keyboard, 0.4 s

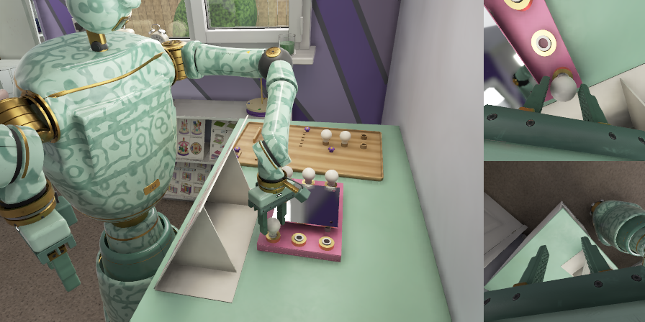R -305 418 370, 0 100 0, -72 0 69, 53. L 36 624 669, -1 100 -2, -80 -2 -59, 47. Base. Camera 700, -4 54 84, 100 7 0

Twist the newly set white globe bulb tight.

L> w1 q48 j1
